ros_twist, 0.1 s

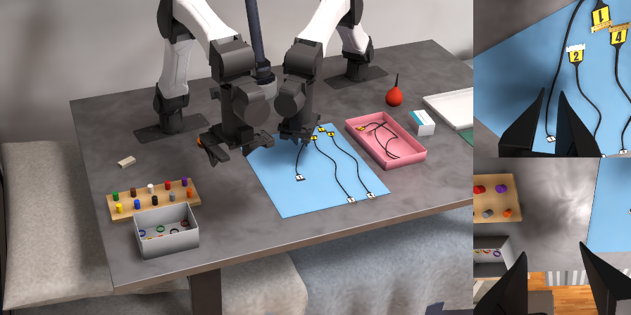R 400 -296 120, 7 0 -100, -2 100 0, 75. L 304 -44 21, 4 -2 -100, 71 71 1, 22. Camera 1390 -771 919, -72 36 -59, 45 89 -1

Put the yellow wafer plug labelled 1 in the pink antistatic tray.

right_twist: {linear: {x: 0.000, y: 0.000, z: 0.000}, angular: {x: 0.00, y: 0.00, z: 0.00}}
right_gripper: {position: 0.075}
left_twist: {linear: {x: 0.007, y: -0.009, z: -0.025}, angular: {x: -0.03, y: -0.02, z: 0.00}}
left_gripper: {position: 0.022}
